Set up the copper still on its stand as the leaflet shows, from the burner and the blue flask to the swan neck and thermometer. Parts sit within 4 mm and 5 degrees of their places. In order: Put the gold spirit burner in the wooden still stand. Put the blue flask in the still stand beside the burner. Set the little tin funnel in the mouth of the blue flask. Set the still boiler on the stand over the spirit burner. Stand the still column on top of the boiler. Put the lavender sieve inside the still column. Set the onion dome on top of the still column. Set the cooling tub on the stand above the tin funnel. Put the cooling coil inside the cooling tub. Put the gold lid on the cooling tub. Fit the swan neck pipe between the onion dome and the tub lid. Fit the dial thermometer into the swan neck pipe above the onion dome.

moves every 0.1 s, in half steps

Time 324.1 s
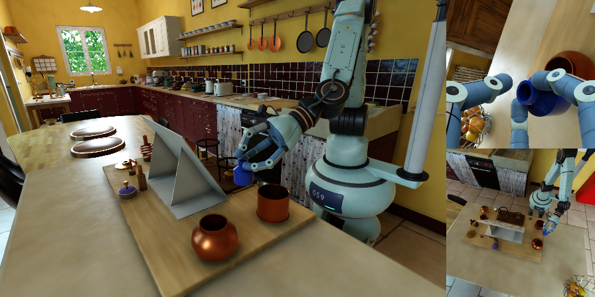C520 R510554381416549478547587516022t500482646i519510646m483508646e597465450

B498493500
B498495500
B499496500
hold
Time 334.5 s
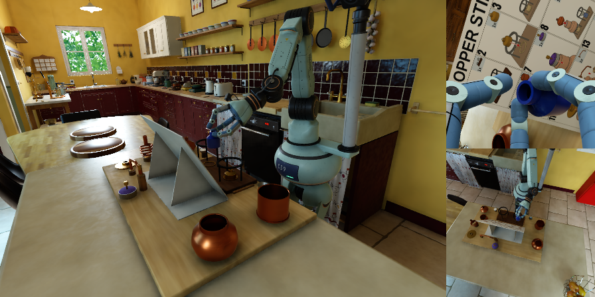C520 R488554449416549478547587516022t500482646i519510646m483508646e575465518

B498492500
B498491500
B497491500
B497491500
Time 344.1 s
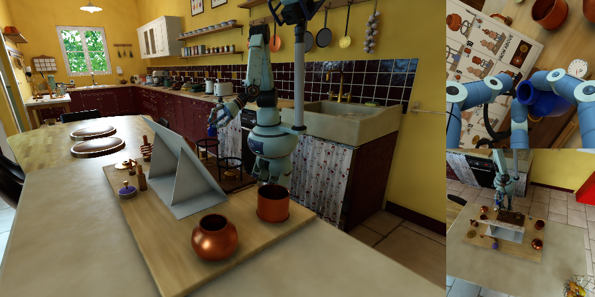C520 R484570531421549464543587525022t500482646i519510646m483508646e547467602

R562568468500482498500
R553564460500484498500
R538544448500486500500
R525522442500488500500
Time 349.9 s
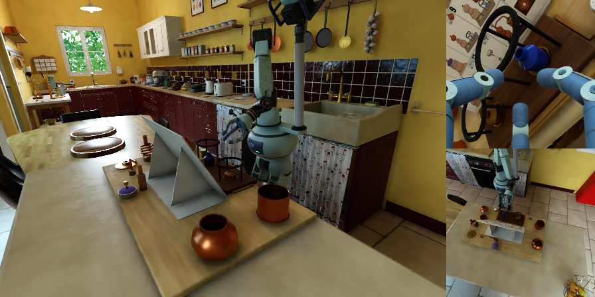C520 R501581516427549453537587532041t500471646i525514646m475514647e549474585

R552482490500500502500
R547492454
R542500422497502503500
R540504407
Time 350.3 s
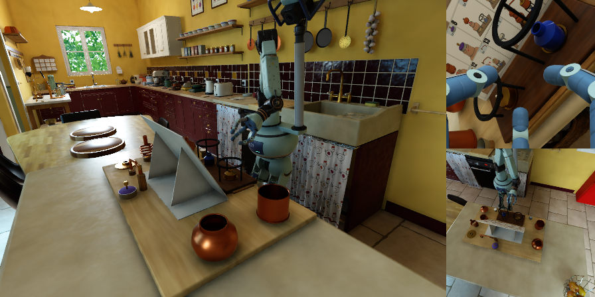C520 R511580504425547453536588531052t500466646i530517646m471517647e554475581

R543506404497500503500
R542506407495498503500
R543510410
R547518411496500499500
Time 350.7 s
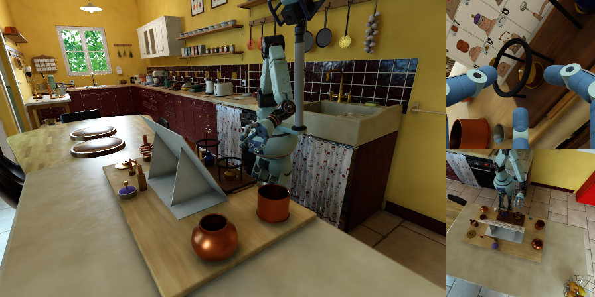C520 R520582484425545452535589529052t500466646i530517646m470517647e560484569

R549528413496500499500
R549530413496498499500
R548528415497498497500
R546526417
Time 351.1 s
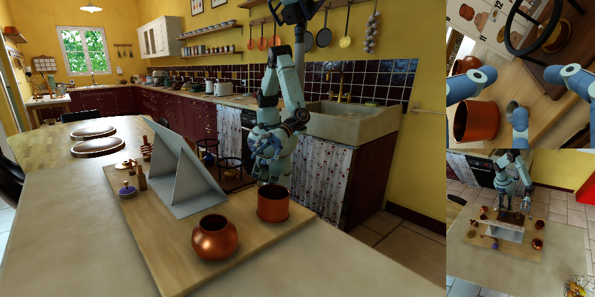C520 R531588465425545451536589527052t500466646i530517646m470517647e566496557

R543524418499496498500
R536520431499496496500
R531518444
R521516456499498498500
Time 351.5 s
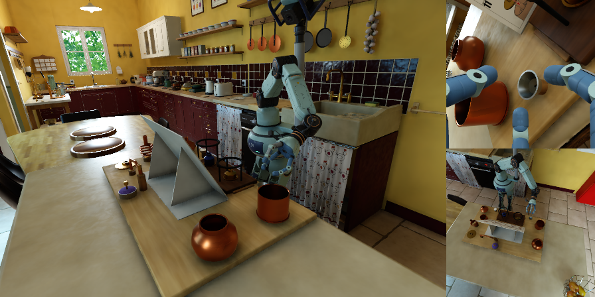C520 R539593451427547450538589527052t500466646i530517646m470517647e571507550

R513514466499498498500
R506506483
hold
R500500500
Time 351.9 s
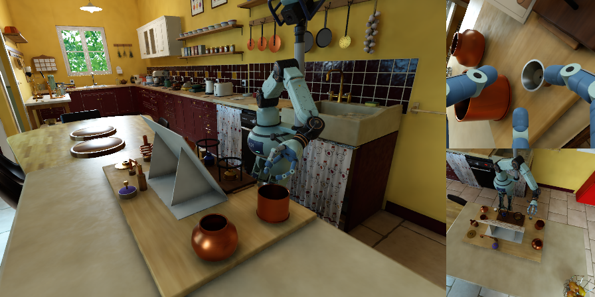C520 R540594448427547450538588527052t500466646i530517646m470517647e572511547

hold
R498502500
R491510494
R485520486
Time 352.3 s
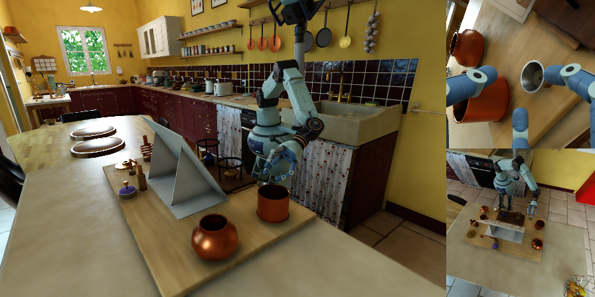C520 R539596447427547450538588527052t500466646i530517646m470517647e571512547

R480528481
R476528480
R478526482
R481522487
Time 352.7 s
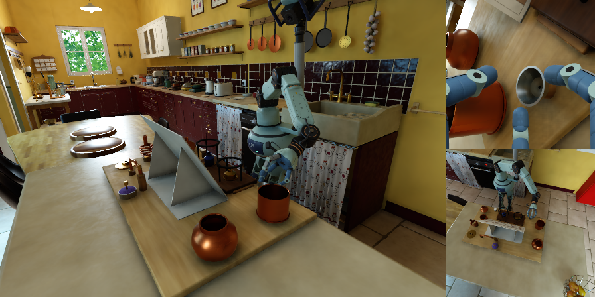C520 R534602443427547450538588527052t500466646i530517646m470517647e569519544

R484518490
R486514490
hold
R499502498
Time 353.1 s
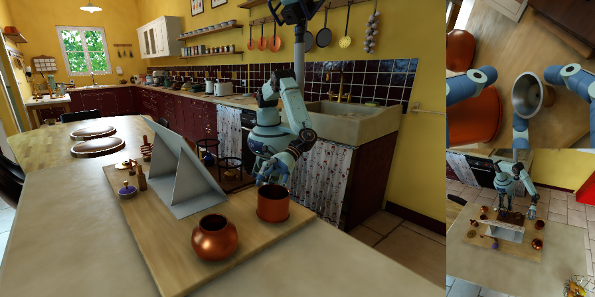C520 R532604441427547450538588527052t500466646i530517646m470517647e568522542

R500500500
Rt500504500i496498500m505497500
hold
Rt500504500i496498500m505497500
Rt500504500i496498500
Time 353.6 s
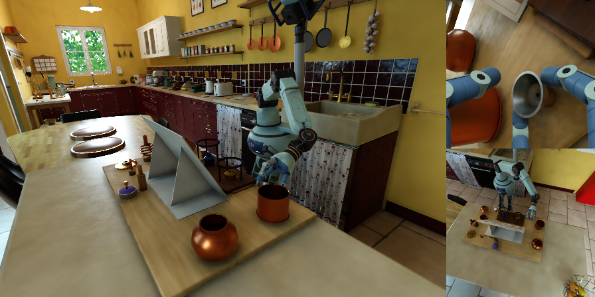C520 R532604441427547450538588527044t500470646i527515647m475514647e568522542

Rt500502499i497498499m504498498
Rt500501500
R500498500t500502500i497498499m504498499
R500488500
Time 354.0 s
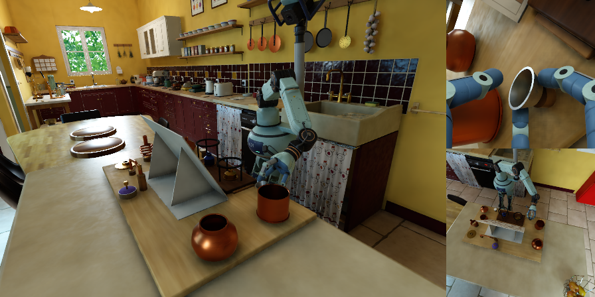C520 R532604441427547450538588527038t500472646i524514646m478513645e568522542

R500476500t500501500m502499500
R500468500t500501500i498499500
R500468500t500499501i501501501m498502501
R500468500i501501501
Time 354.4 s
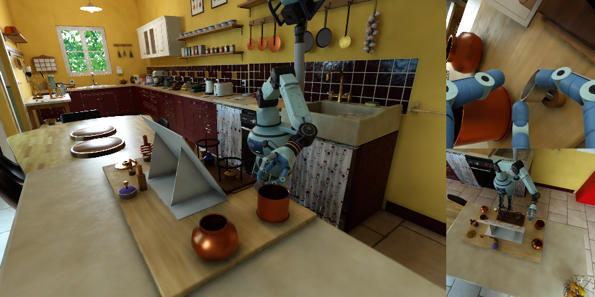C520 R532598441428547450538588527035t500473646i522513646m479512646e568518544

R500472500
R500484500
Rm499500500
hold
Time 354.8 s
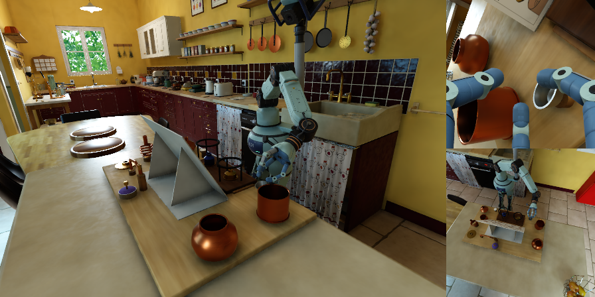C520 R532594441428547450538588527038t500472647i523514646m477514647e567516545

hold
hold
hold
Rt500494500i506503500m494504500
hold
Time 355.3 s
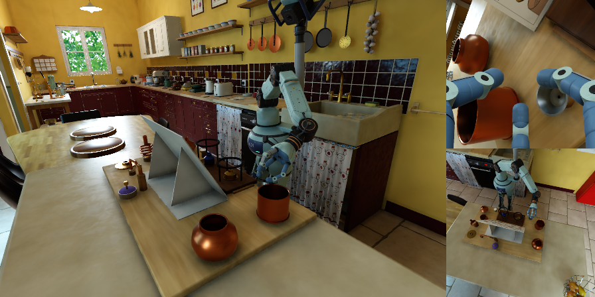C520 R532594441427547450538588527040t500471647i524514647m476514647e567516545

Rm495503500
hold
hold
hold
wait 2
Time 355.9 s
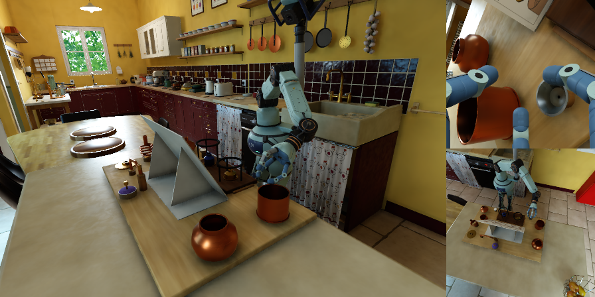C520 R532594441427547450538588527051t500467647i529517647m471517647e567516545

R515486500
R528472497
R542456490
R546452491
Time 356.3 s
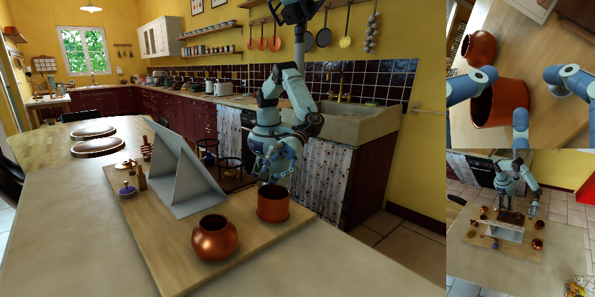C520 R538587440428547450538588527051t500467647i529517647m471517647e570514546

R548468516
R538494545
R513522545500498500500
R490542531
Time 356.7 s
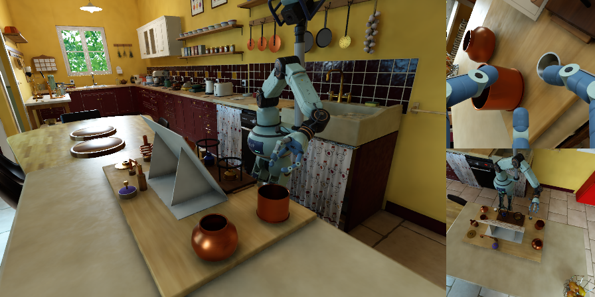C520 R544588447428547449538588527051t500466647i529517647m471517647e574508549

R479546511
R482534499
R490518498
R498504500
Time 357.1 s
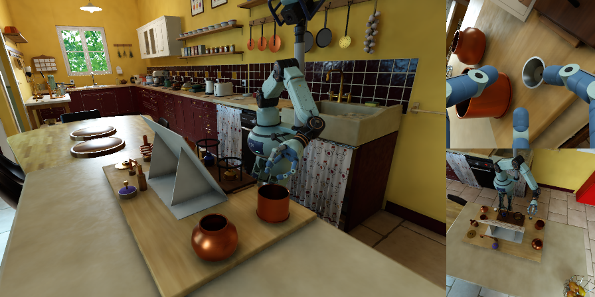C520 R541594448428547449538588527051t500466647i529517647m471517647e572511548

hold
R500500500
R499502498
R491510494
R483520487
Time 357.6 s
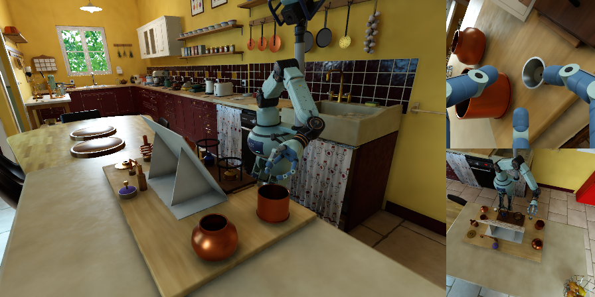C520 R540595447428547449538588527051t500466647i529517647m471517647e572512547

R475528483
R472530481
R476528482
R479524484
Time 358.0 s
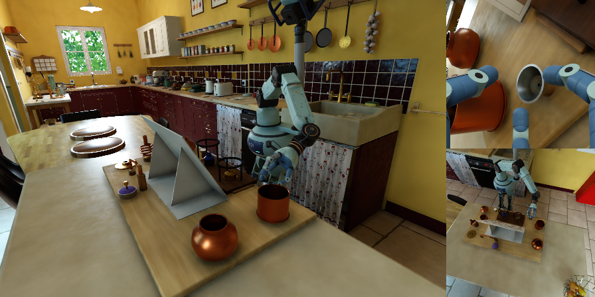C520 R535601443428547449538588527051t500466647i529517647m471517647e569518544

R483520487
R486514490
R491508496
hold
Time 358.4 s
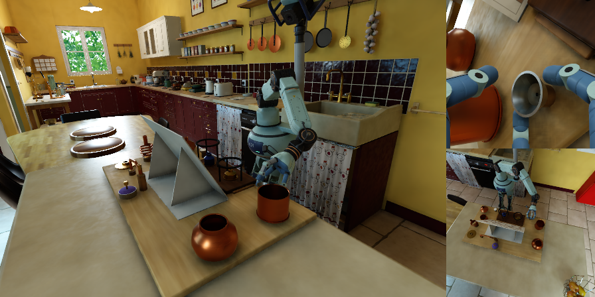C520 R532604441428547449538588527051t500466647i529517647m471517647e568522543

R500500500
Rt500506500i496498500m504497500
hold
Ri496498500m504497500
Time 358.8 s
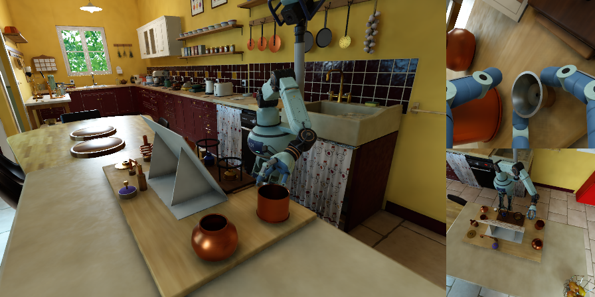C520 R532604441428547449538588527043t500472647i526515647m474515647e568522543

Rt500503499i497498499m503498499
R500498500t500503499i496498499m504498499
R500488500t500501500i498499500m502499500
R500476500t500499500m502500500
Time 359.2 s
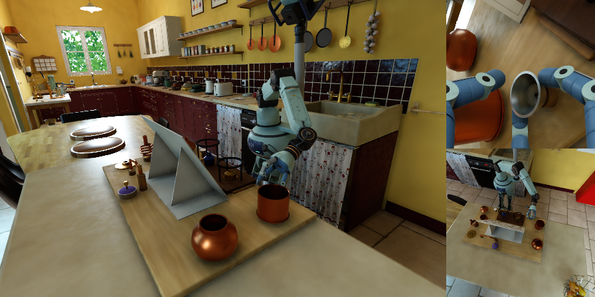C520 R532602441428547449538588527039t500474646i525514646m475514647e567521543

R500470500m502500500
R500468500t500499500i498499500m503500500
R500468500i497499500
R500472500
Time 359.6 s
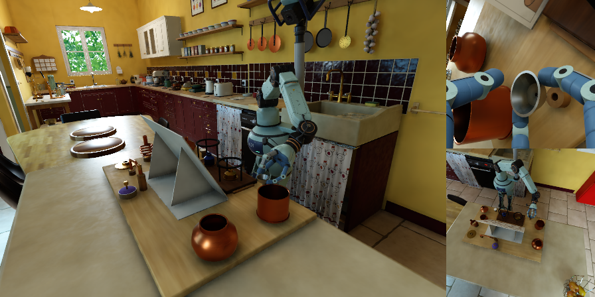C520 R532596441428547449538588527040t500473646i525514647m475514647e567517545

R500482500m503499499
Ri497499499
Rm504499499
Ri496499499
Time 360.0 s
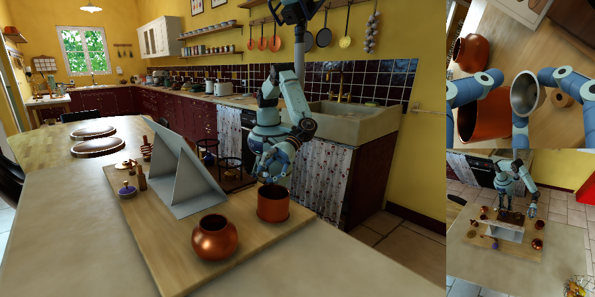C520 R532594441428547449538588527039t500473647i524513647m476514647e567516545

hold
R500498502
R497488514
R491478527i496500499m504499499
R482468545
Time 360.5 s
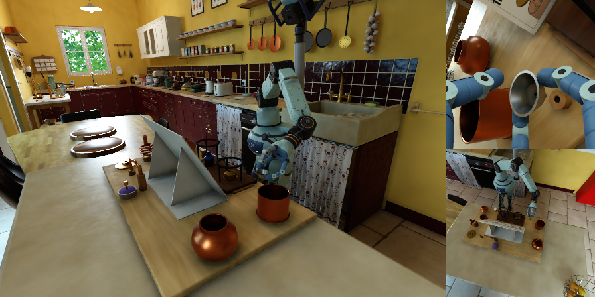C520 R531592444428547449538588527039t500473647i524513647m476514647e567512547

R477464560
R474462572500502502500
R472464579m505499498
R470470587500502502500i496500498
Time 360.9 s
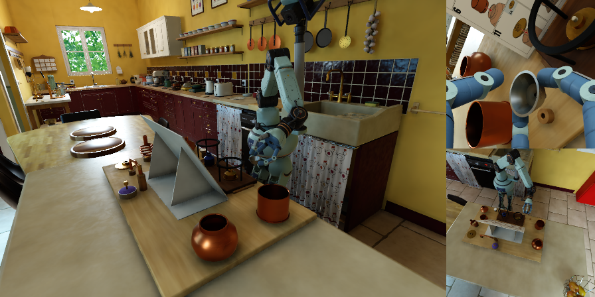C520 R525584459428546449537589527039t500473647i524514647m476513647e563497556

R471478592
R473492592500502502500m504500499
R473504592500502502500m504500499
R468510595500502502500
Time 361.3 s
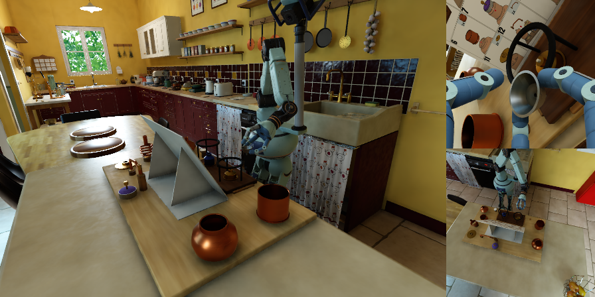C520 R519581479427544448536590526038t500473647i524514646m477513646e559486567

R462510592i496499499
R455508590500502502500
R450504584
R447502579500502502500
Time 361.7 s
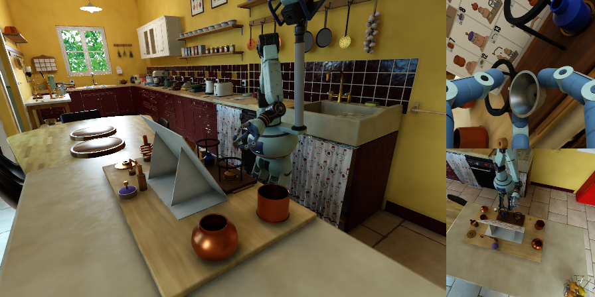C520 R510583498426543448535590525038t500473647i524514646m477513646e554480575

R448500574m504500499
R453500562
R459502549
R466506535i495499500
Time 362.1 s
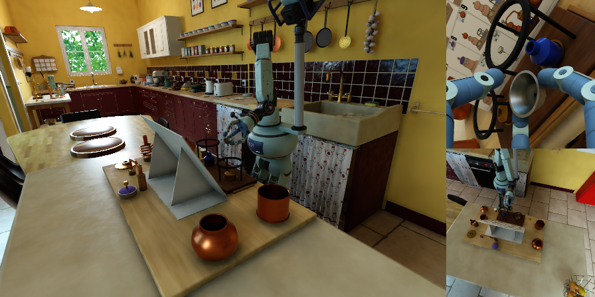C520 R500583512426543448535590524038t500473647i524514646m477513646e548477581

R474508522m504501500
R485506509
hold
R500500500m504499499
